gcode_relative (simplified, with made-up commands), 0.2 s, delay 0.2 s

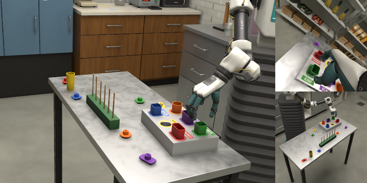R 581 -266 123, 1 -3 -100, 59 -81 3, 60, tips 15 9 124, 24 84 126, 6 85 125, -10 40 66, -22 39 59. Base. Camera 1763 -251 641, -91 -19 -36, -24 97 7

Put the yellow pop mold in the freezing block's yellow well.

G91 G1 X0.9 Y2.1 Z0.1 A-0.1 B0.1 C0.0 S60.2
M100 (base) -7.2 -10.7 0.0
